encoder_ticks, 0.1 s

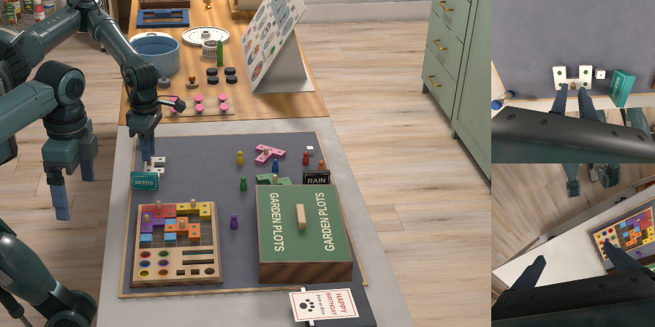R joints 129 50 -101 114 -60 97 -116, 368 -194 283, 0 0 -100, 0 100 0, 110. L joints 112 79 -126 128 -95 77 45, 334 327 52, 0 1 -100, -6 -100 -1, 21. Torso joints 318. Base. Camera 825 -1185 993, -14 84 -53, 99 16 0
3511,2612,895,3343,1365,3151,724,110,3327,2944,619,3501,966,2923,2560,21,318,0,0,2048

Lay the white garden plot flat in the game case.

3511,2612,895,3343,1365,3151,724,110,3308,2939,612,3495,950,2904,2564,21,318,0,0,2048
